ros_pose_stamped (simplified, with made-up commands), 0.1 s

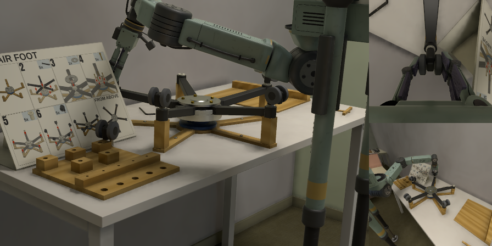R 875 47 164, 31 21 -93, -58 82 0, 48. Base. Camera -487 1323 513, 62 -74 -26, -76 -65 3
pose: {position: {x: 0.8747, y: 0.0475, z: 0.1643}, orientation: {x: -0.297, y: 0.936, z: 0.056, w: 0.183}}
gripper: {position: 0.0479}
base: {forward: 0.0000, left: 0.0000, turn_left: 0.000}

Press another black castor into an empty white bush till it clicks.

pose: {position: {x: 0.8747, y: 0.0475, z: 0.1652}, orientation: {x: -0.297, y: 0.936, z: 0.055, w: 0.178}}
gripper: {position: 0.0629}
base: {forward: 0.0002, left: 0.0000, turn_left: 0.000}
